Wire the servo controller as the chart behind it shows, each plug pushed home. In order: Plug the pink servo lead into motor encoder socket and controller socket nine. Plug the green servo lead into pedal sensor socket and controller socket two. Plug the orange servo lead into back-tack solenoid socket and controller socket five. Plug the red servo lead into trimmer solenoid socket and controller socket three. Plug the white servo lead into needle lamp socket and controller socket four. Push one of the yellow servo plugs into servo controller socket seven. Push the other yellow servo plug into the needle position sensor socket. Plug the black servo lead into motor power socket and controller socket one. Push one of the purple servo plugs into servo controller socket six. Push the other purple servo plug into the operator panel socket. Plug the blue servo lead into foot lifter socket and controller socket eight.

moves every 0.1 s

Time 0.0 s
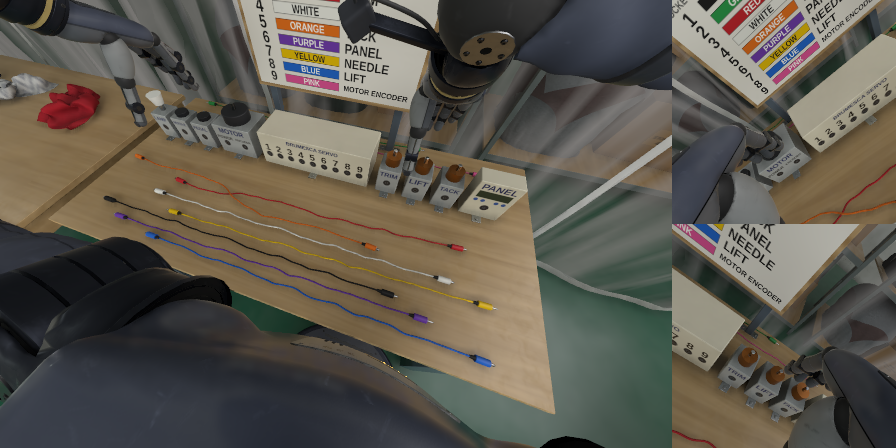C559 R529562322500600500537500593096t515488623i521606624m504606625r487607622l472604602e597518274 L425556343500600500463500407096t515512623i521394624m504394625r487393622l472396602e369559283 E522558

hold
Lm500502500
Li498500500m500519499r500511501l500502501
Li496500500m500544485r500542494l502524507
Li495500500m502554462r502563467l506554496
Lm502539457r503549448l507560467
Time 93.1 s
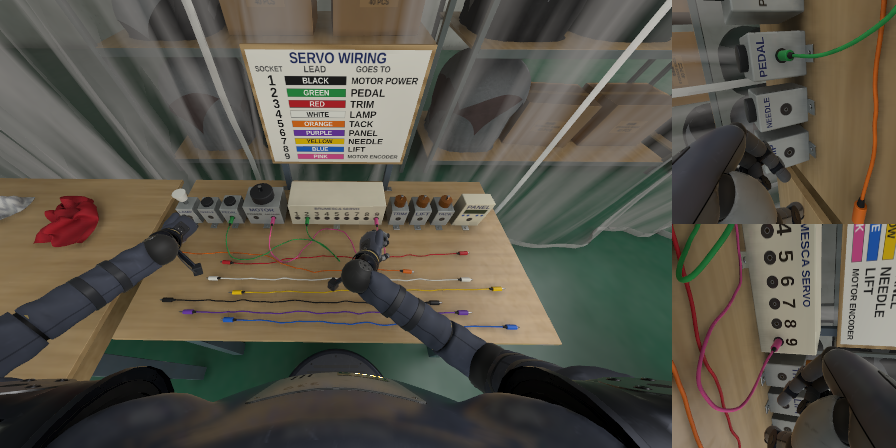C555 R534654332569569521478493597011t515528624i515566626m507543574r490541566l478539559e573631252 L370654347427564524462491408011t515472624i515435625m507457574r490460566l478461559e368590244 E500554

R536511487499518500500e508500490 L479511493506486493500
R536514488499516500500 L480513494505487494500
R530514489499513501500 L484513495505489495500
R523510492499510501500 L488510496504492497500
R513506495499506500500 L493506497502496498500
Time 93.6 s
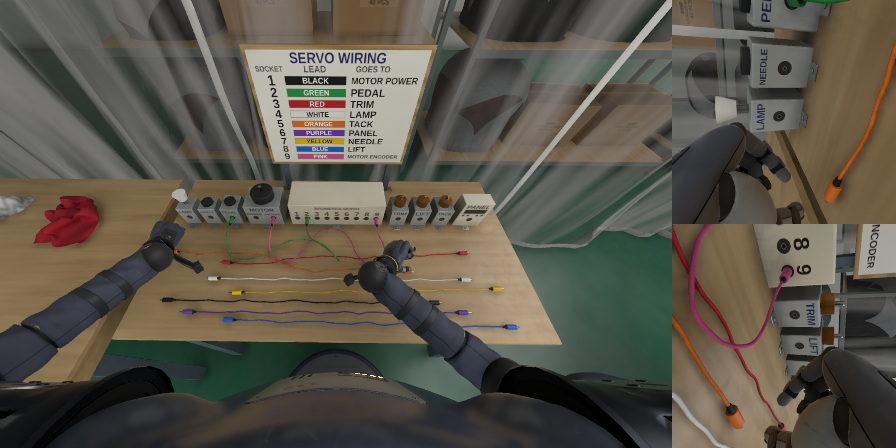C555 R553661324570571498508495600011t515528624i515566626m507543574r490541566l478539559e576631246 L359661343430570513486505401011t515472624i515435625m507457574r490460566l478461559e370595242 E500554

hold
L500500500
R500500500
hold
hold
R500509501 L499509501500499500500
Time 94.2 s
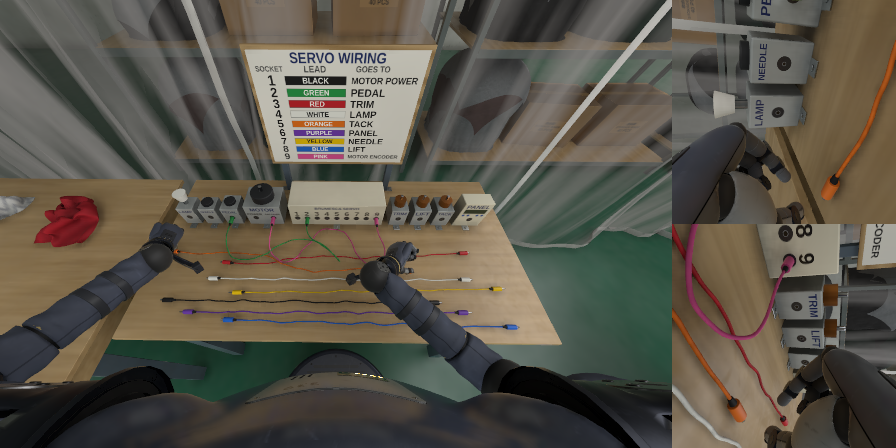C555 R554662323571571497510495599011t515528624i515566626m507543574r490541566l478539559e577631246 L358662343431571513487505401011t515472624i515435625m507457574r490460566l478461559e370595241 E500554

R501519501500501500500 L498519501500498500500
R501523501 L499523501500498500500
R500521500500501500500 L500521501
R499518500 L500517500500499500500
R500513500 L500513499
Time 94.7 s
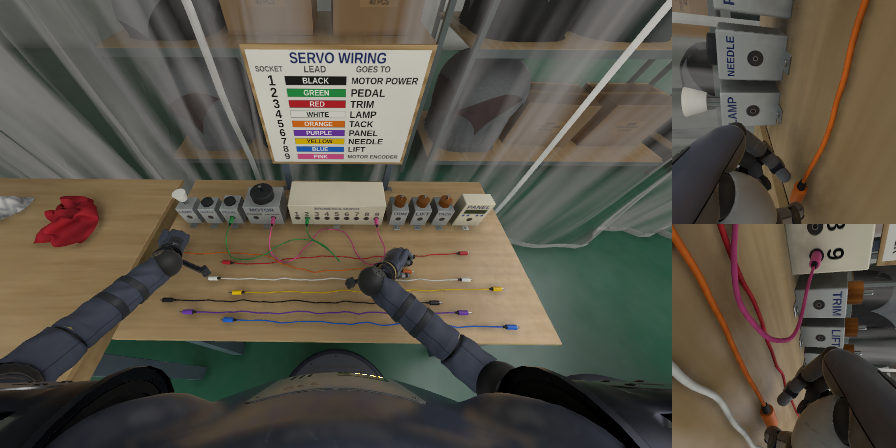C555 R555673324571570495512495599011t515528624i515566626m507543574r490541566l478539559e574632245 L357672343430571511490505401011t515472624i515435625m507457574r490460566l478461559e376603243 E500554

R500506500 L501507499
L500503499
R501502500t503499501
Lt503501501
Rt504503501i501494500 Lt503498501i500502501
R501501500t503505500i501493499 L499501500t502496501i500503501
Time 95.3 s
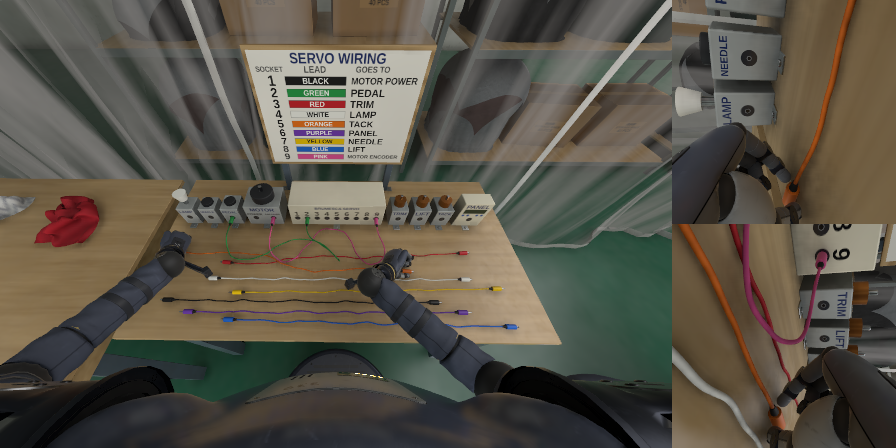C555 R554674324571571495512495599009t512530625i515564626m507544574r490541566l478539559e574632245 L358674344430571511490505401010t513471624i515435626m507457574r490460566l478461559e376604244 E500554

Rt503506500i501492499 L499501500t502495500i500505500
Rt503507500i501493500 Lt502494500i500507500
R501501500 Lt502494500i500506500
Rt502503499i500497499 Lt502494500i501507500
R501500500t502507498i501493497m500500499r500500499l500500499 L500499500t502496499i501505498
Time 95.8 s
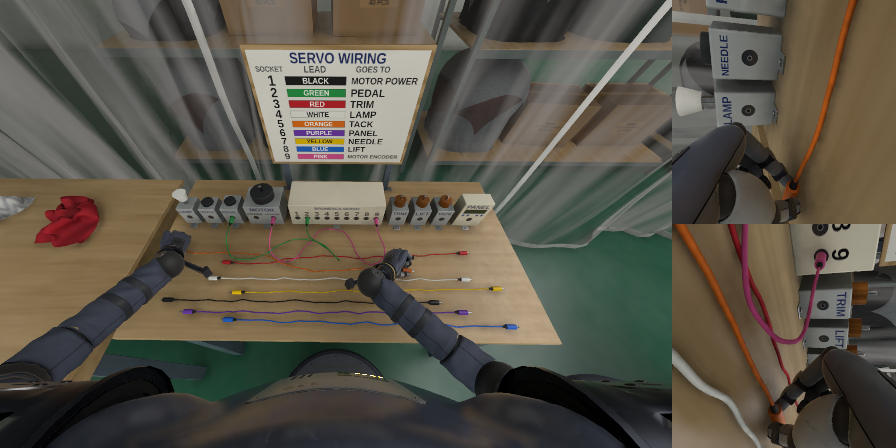C555 R554674324571571496511495599003t513534625i516559626m507544574r490541566l478539559e574632245 L358674344430571511490505401002t513466625i515441627m507456574r490460566l478461559e376604244 E500554

R501491500499498499500t503511496i502489495m500500497r500500497l501500497 L501491500500502500500t503492497i502509496m500500498r500500499l500499499
R502481501498496498500t503513496i502488496e511496504 L503481500500504500500t502489496i502511496m500500497r500500497l501499497
R505473503497492497500t501509497i501492497m500500497r500500497l501501497 L514473500500507500500t501492497i501507498m500500497
R508472507495488496500t501506499i501495499m500500497r500500497 L528471502500510500500t500494498i500505498m500500497r500500497l501500498
R511475510493486495500m500500497l500501498 L540475504500513500500m500500497r500500497l500500498
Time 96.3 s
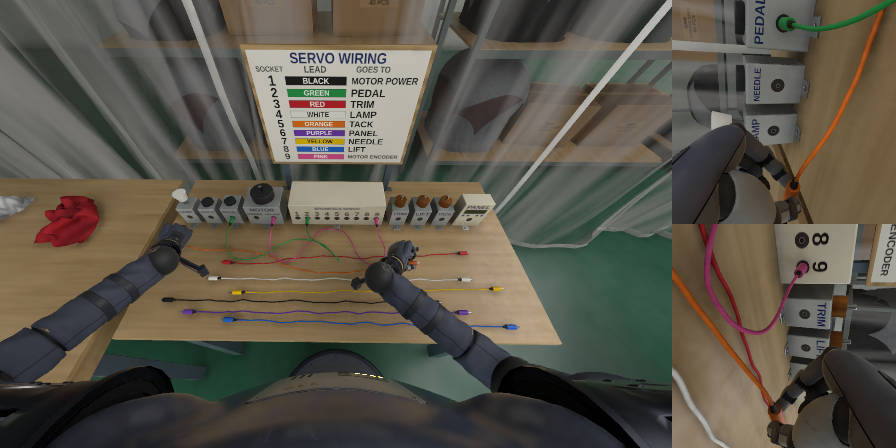C555 R557662326575567502497501600002t514534625i516559626m507544569r490541562l479540555e581629247 L366662345432571520477505403002t514466624i516442626m507456570r490460562l479460556e371597241 E500554

R514479512493485494500m500500497r500501497 L547480505500514500500i501506498m500500497e494490502
R514484512493484494500t501506498 L550484506500514500500r500499498l500499498
R514487512493484494500i501493498 L550486505500515500500t501493498i501507498m500500498
R515492510493485494500i501494498 L552491503500515500500t501494499i501506499
R515497509493485494500 L552495502500515500500r499499499
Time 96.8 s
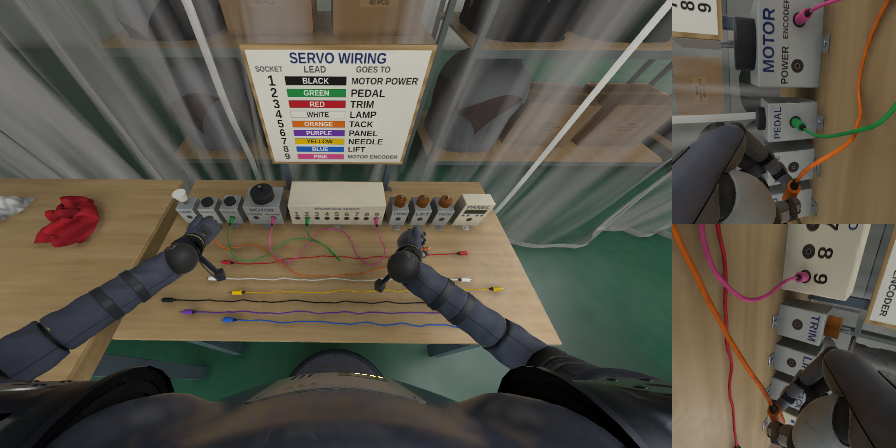C555 R564655332579559515471515595002t514534625i516558626m507544567r490541559l479540554e594623250 L391655347439570536454505411002t514466624i516442626m507456567r490459560l479459554e371596243 E500554

R515499509493484494500t501508498i501493498m500500499l500501499 L553498502500515500500
R515500508493484494500t501507498i501494498 L553499502500515499500i501506498
R515501508493484494500 L553500502500515499500
R515501508493484494500t501506498 L552500501500515500500
R515500508493484494500 L552500501500515500500
